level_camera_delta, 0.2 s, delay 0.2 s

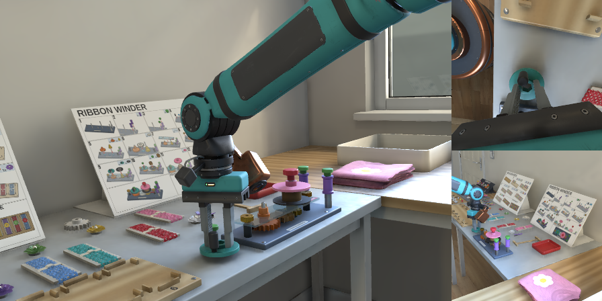R -29 280 810, 1 100 0, -95 1 32, 28. Camera 311, -1 15 99, 100 6 0

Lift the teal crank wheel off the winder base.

R501510499500500501517
